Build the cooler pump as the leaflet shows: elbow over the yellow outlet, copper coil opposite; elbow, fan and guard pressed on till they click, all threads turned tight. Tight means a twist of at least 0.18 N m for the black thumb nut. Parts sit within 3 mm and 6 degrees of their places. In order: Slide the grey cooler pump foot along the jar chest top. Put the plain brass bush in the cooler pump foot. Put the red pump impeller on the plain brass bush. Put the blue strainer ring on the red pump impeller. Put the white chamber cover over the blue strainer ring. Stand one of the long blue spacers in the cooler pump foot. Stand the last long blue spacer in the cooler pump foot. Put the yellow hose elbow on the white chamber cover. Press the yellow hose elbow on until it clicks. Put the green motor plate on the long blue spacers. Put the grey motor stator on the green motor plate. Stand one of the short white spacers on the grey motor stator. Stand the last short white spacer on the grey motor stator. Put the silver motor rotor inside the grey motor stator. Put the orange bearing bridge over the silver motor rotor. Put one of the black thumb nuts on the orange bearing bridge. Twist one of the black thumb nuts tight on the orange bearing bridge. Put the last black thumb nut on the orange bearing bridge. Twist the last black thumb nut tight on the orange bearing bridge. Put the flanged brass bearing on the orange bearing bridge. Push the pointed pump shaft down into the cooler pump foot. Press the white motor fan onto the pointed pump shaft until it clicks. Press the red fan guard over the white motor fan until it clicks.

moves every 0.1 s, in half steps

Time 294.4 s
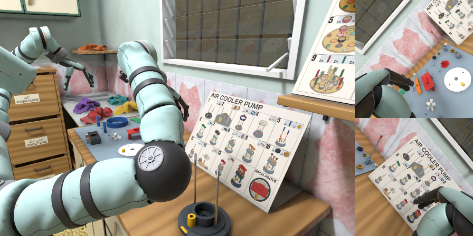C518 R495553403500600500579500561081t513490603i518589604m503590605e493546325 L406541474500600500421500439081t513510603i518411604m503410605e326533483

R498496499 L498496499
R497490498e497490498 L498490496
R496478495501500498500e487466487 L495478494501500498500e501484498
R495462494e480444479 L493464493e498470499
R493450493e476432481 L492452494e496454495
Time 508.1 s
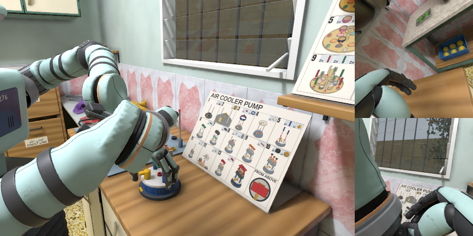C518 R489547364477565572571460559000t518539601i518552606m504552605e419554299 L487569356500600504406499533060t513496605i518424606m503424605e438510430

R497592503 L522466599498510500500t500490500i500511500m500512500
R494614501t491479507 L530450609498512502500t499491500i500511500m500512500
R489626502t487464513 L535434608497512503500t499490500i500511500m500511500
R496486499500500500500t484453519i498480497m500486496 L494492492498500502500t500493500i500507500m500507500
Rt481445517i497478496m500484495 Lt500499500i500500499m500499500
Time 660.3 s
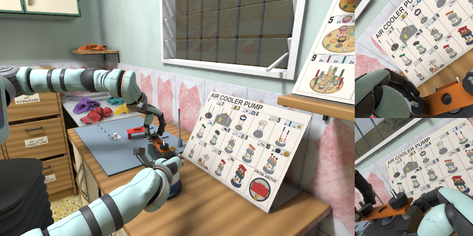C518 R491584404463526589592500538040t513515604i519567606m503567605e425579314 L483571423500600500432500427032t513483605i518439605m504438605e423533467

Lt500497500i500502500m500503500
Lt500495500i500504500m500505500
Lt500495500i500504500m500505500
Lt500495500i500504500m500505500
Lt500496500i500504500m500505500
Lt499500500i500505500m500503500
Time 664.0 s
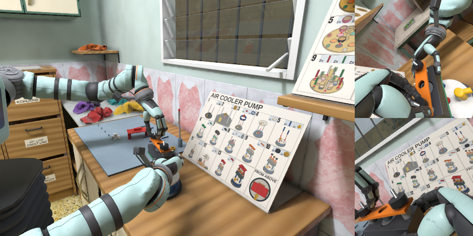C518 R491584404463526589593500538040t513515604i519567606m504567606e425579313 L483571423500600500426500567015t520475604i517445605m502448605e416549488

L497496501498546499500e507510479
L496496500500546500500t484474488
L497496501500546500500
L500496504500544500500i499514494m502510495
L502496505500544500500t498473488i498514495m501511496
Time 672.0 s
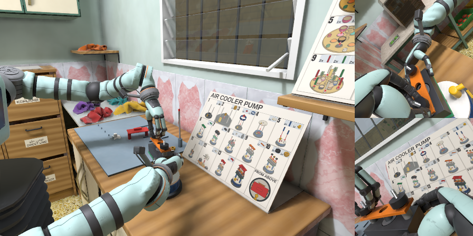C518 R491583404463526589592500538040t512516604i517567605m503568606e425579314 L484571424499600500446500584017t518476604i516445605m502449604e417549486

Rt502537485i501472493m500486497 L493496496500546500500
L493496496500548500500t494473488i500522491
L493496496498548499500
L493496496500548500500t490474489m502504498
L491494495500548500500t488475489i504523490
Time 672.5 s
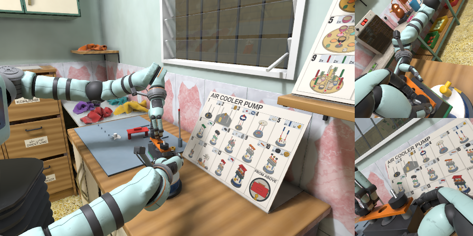C518 R491584404463526589592500538040t512515604i520567606m503568606e425578313 L484572424500600500486500599013t525474603i513444605m502452604e420547479

L491494495500546500500t485476489i504524490
Rt502538484i498474493 L491494495500538500500t482476489
L497496498500528500500t483476489i494514495m501506498
L500496500500516500500t483476489i493509497m502508497
Li494510496m502508496
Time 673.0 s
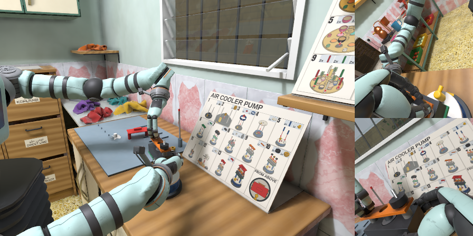C518 R491583404463526589593500538040t512516604i519568606m503569606e425578314 L482571423500600499511501599012t520473603i519450604m503447605e422543471

Ri499472493m500485496 L501496498503502499500i497514494m502510495
hold
L498498499500500500500
hold
hold
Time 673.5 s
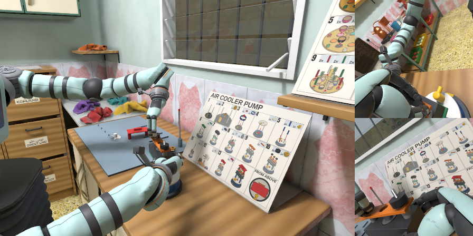C518 R491583404464526589593500538040t512516604i519568606m503569606e425578314 L482571424499600499511501599011t518473603i517451604m504447605e422544472

hold
Lt494480492i500511495m501509496
Lt495492497i500505498m500504498
Lt499500500i500499500m500499500
Lt499501500
Lt498501500i499498500m500498500
Lt498501500i499498500m500497500
Lt497503500i500496500m500495500
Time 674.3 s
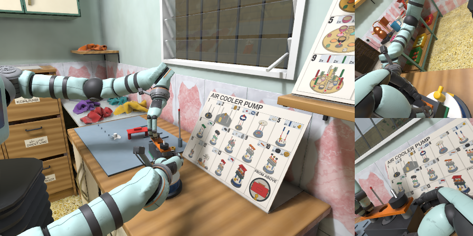C518 R490584404464526589593500538040t512516604i519568606m503568606e425578314 L482571423500600499512501599017t521476604i517448604m504445605e422543471

Lt493507500i500491500m500494500
Lt491508500i501490501
Lt489508500i501494501
Lt493504500
Lt499500500
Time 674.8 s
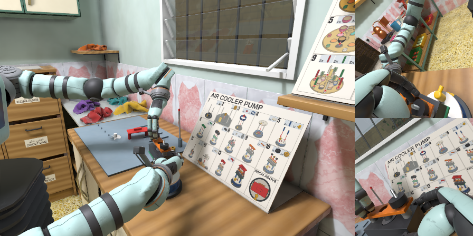C518 R491584404463526589593500538040t512516604i520568606m503568606e425578314 L483571423500600500512501599034t511485604i518438605m504439605e422543471

hold
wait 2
L500496500500488500500
L502496501500476500500
L501496503501476498500
L498498503501478498500
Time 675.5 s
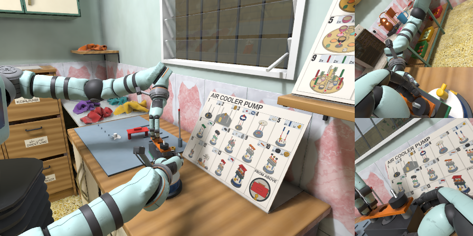C518 R491584404463526589593500538040t512516604i520568606m503568606e425578314 L484571424500600500498500600033t512484604i518438605m504439605e421545475

L497498501500454500500
L497498501500424500500
L497496501500412500500
L497496501498410499500
L497498498498410499500
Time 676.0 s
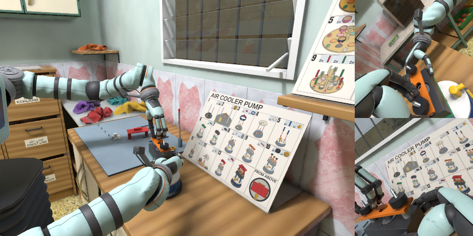C518 R491584404463526589593500538040t512516604i520568606m503568606e425578313 L484571424500600501436499577033t512484604i518438605m504439605e417548488

L497498498498410499500
L497496498500408500500
L497494498500412500500e514478476
L497494496498428499500
L498496499500448500500
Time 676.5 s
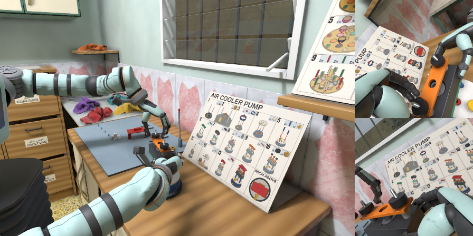C518 R491584404463526589593500538040t512516604i520568606m503568606e425579314 L484571424500600500400500507033t512484604i518438605m504439605e418542486

L498496499500472500500
Rt503537484i497471493m501485497
hold
Lt501498500i500503500m500502500
Lt501496500i500505500m500505500
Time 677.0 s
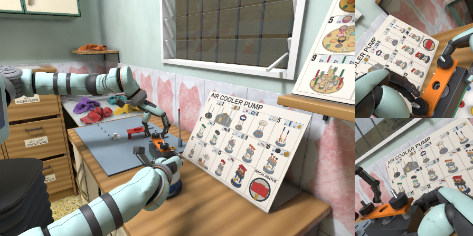C518 R491583404463526589593500538040t512516604i517568606m503568606e425579314 L484571424500600500400500495031t512483604i518440605m504440605e419541484

Li500505500
Lt500496500i500505500m500505500
Li500505500m500505500
Lt500497500i500505500
Lt500501500i500501500m499500500
Lt501489498i499507498m500503499
Lt502478493i499514494m500506497
Lt503472489i499519492m501509496
Lt503473490
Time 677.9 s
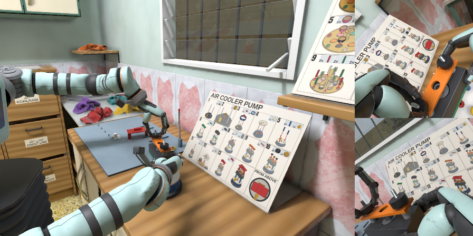C518 R491583404463526589593500538040t512516604i517568606m503568606e425579314 L484571424500600500400500495018t513478604i518446605m504447605e419541484

Lt503473489i499520492m500510496
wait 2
L497496501500510500500
L497496501500520500500
L497496501500532500500
L497496501500542500500
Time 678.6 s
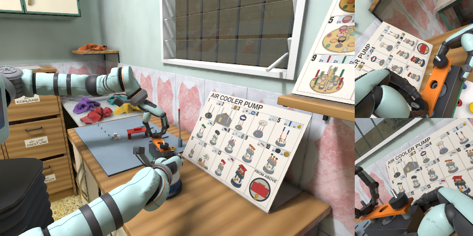C518 R491583404463526589593500538040t512516604i517568606m503568606e425579314 L484571424500600500400500510018t514477604i517446605m502447604e418542486

L497496501500544500500
L497496501500546500500
L497498498500546500500t496476491i500518493m502507497
L497496498500546500500t495474490i500520492m502508497
L497496501500546500500t494475490
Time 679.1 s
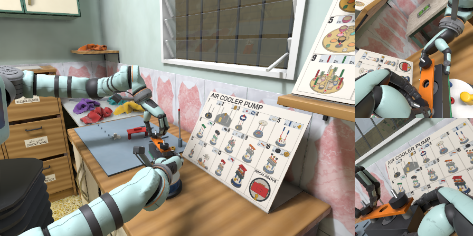C518 R491583404463526589593500538040t512516604i517568606m503568606e425579314 L484571424499600500414500550015t519476603i517447605m503448604e416546489

L497496501500546500500t492475490m501507497
L496496500500546500500t490476490
L496496500500546500500t488476490
L496496500500546500500t486477490m501507497
L496496500500548500500t484477490i500521491
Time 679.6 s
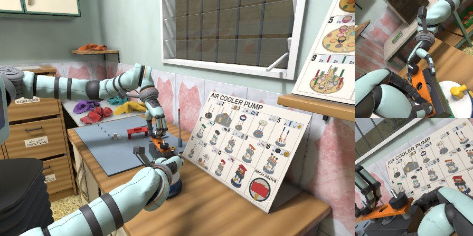C518 R491583404463526589593500538040t512516604i517568606m503568606e425579314 L484571424500600500442500581013t525473603i516446605m503449604e417548487

L496496500500548500500t481478490
L498496503500548500500
L502498508500546500500t495479491i501517493m501509497
L504498509501546498500
L502498508503546499500
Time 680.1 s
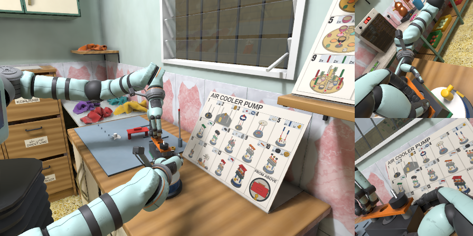C518 R490583404464526589593500538040t512516604i517568606m503569606e425579314 L483571423500600499483501599003t525466601i513450604m503450604e420546479

Rt502537484i500470492m500484497 L501498507503544499500
L501496507503536499500
L499496506502526501500
L498496508502514501500
Lt489492496i503517493
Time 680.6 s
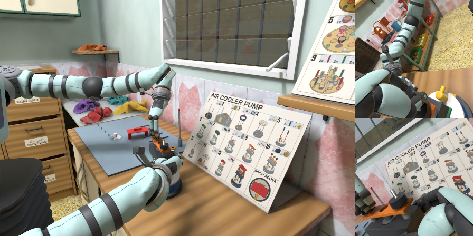C518 R491583404464526590593500538040t512516604i518568606m503569606e425579314 L484571423499600499512501599000t528457597i513451604m504453604e422542470

hold
hold
L496498503500500500500
hold
Lt491493497i503518493m500508497
Lt494496499
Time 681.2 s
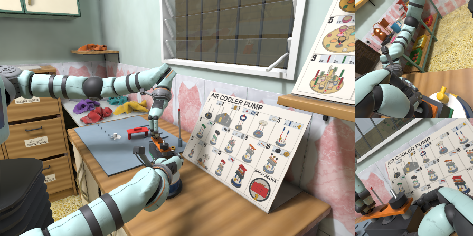C518 R491583404464526589593500538040t512516604i518568606m503569606e425579314 L484571422499600498513502599000t522452596i514454604m504455603e422542469

Lt496496499
Lt495500501i502514494m500502499
Lt492514505i502501498m500492501
Lt491527508i503488501m500486502
Lt491531507i503483501m500483502
Lt489534506
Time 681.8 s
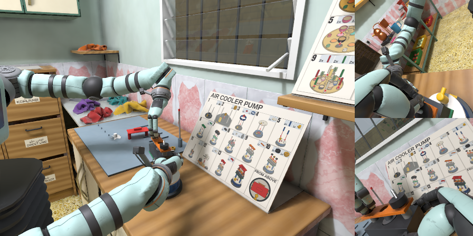C518 R490583404464526589593500538040t512516604i517568606m503569606e425579314 L483571422499600498513502599001t521458598i516445605m503445605e422542469

Lt488537506i501493500
Lt487539505
Lt485542505
Lt486539502
Lt486535500
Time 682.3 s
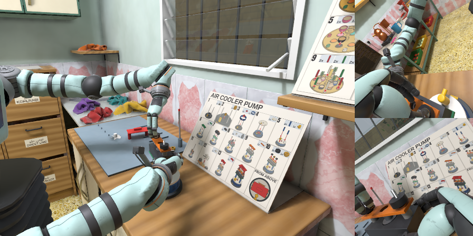C518 R490583404464526589593500538040t512517604i517569606m502569606e425579314 L483569422500600498513502599028t515479603i517438605m503438605e423540469

Rt501536484i500470492 Lt487531498
Lt496508499
Lt506484502
Ri499473493m500486497 Lt509478502
Lt507483501
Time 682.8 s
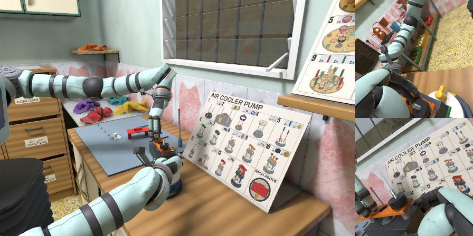C518 R491583404464526589593500538040t512515604i519567606m503568606e425579314 L484572423499600499513501599041t509492605i517438605m503438605e422542469

hold
hold
L495496504503486499500
L497494510503474499500t500498500
L494496510500476500500t500499500
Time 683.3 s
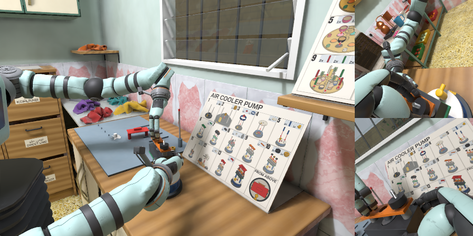C518 R491583404463526589593500538040t512515604i519567606m503568606e425578313 L484571424500600500503500600033t512484605i517438605m503438605e422543473

L494496506498476499500
L496498503500452500500
L497496501500424500500
L497496501500412500500
L496496500498414499500
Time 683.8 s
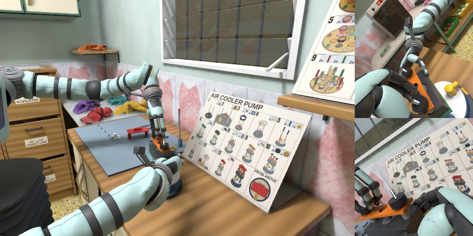C518 R491583404464526589593500538040t512515604i519567606m503568606e425578313 L484571425499600501450499587032t512483605i517438605m503438605e417547487

L497496498498430499500
L497498498498450499500
L497496498500472500500
L497496498
hold
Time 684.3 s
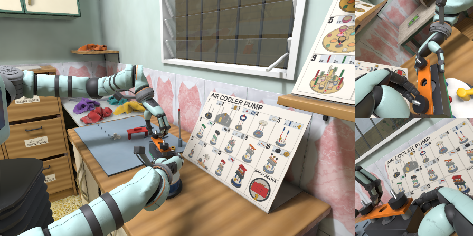C518 R491583404464526589593500538040t512515604i519567606m503568606e425578313 L484571425500600500420500560032t512483605i517438605m503438605e416545491

Lt500497500i500502500m500503500
Lt500495500i500504500m500505500
Lt500495500i500504500m500505500
Lt500495500i500504500m500505500
Lt500495500i501500500m500505500
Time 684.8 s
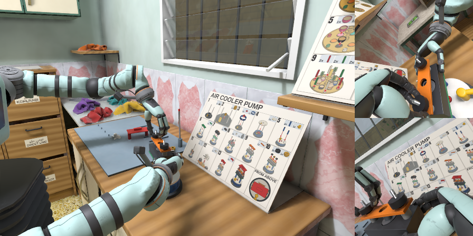C518 R491583404464526589593500538040t512515604i519567606m503568606e425578313 L484571425500600500420500560023t513478605i517441605m503444605e416545491

Lt500496500i500499500m500505500
Rt502538484m501485497 Lt500500499i500501500m500501500
Lt501489497i500508498m501504498
Lt502479492i499515496m501507496
Lt502480493
Lm500507497
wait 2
L497496498500510500500
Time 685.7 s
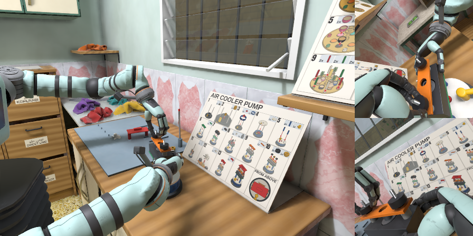C518 R491584404464526589593500538040t512515604i519567606m504568606e425578313 L484572425500600500420500560017t512475604i517443605m503446605e416546491

L497496498500520500500
L496496500500532500500
L496496500500542500500t502480493i500514496
L497496498500544500500t501479492i500516495m501507497
L495496497500546500500t499476490i500518494m501508497
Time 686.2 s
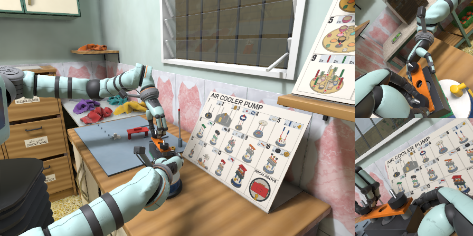C518 R491584404463526589593500538040t512515604i520567606m504568606e425578313 L484572425499600500439500580017t516474604i517442605m503448605e417547488

L493496496500546500500t498474489i501520493
L493494496500546500500t495474489
L493494496500548500500i501521493
L493494496500548500500t490475489m501504498
L493494496500548500500
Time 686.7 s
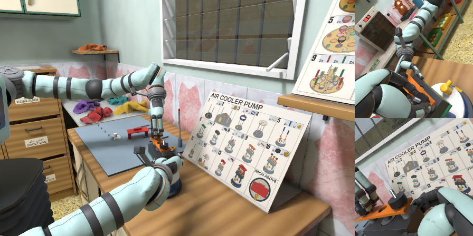C518 R491584405463526589592500538040t512515604i520567606m504568606e425578313 L484572425499600500482500598013t523472603i517441606m503451604e420545480

L493494496500546500500t486477489i500523492
L491494495500538500500
L490494497501528498500t482478489i500524491
Rt503537484 L490494497501518498500
hold
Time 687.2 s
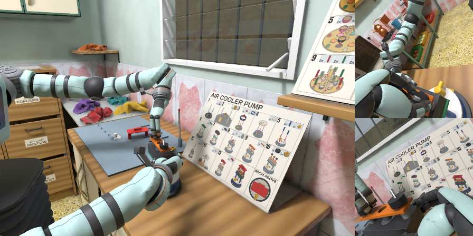C518 R490584405463526589592500539040t512516604i520567606m504568607e425578313 L484572425500600500511500599012t520472603i515441605m503454603e422542472

Lt486477489i502524491m501499500
hold
L494496499500500500500t501484494i501526490m500501500
Lt511490497i499519494m500506498
Li500517494
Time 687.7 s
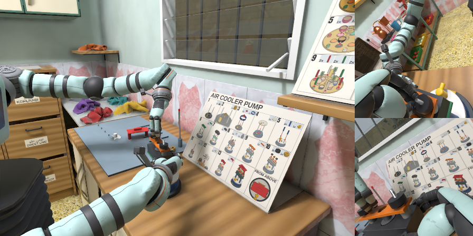C518 R490584405462526589592500539040t513516604i520568606m504568607e425579314 L484572423500600499512501599000t504455597i516449604m504451604e422542471

Rt503537484i497471492m500484495 Lt510491496m500509496
Lt509491496i500518493m500511496
Li498519492
Lt509490495m500512495
Lt508493497i499517493m500510495
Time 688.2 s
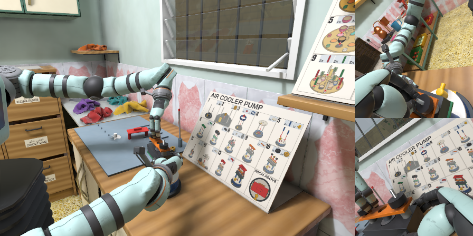C518 R490584405462526589592500539040t513516604i519568606m504568606e425579314 L484572423500600499512501599000t506454597i516449605m503450606e422541470

Lt507505502i501507497m501502497
Lt503522506i501495500m500492499
Lt502528507i500490500m500490499
Lt503533508i501490500m500490500
Lt505536507
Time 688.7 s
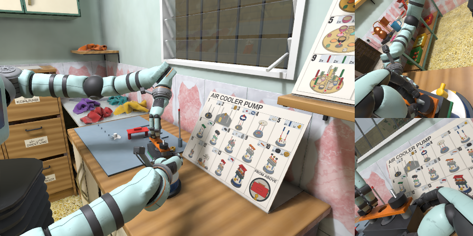C518 R490584405462526589592500539040t513516604i519568606m504568606e425579314 L484571424500600499512501599013t506467600i518440605m503441605e422541471

Lt510531504i500498500
Lt506509501
Lt502496500
L496496500t499490500
hold
